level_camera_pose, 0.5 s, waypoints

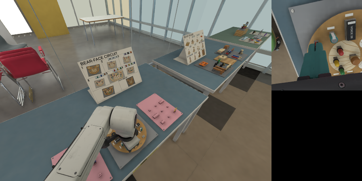R -34 525 195, 0 100 0, -63 0 78, 1. Base. Camera 585, 0 67 74, 100 0 0
R491631299500600500437500578001 B500500500

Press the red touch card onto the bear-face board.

R491631299500600500437500578013
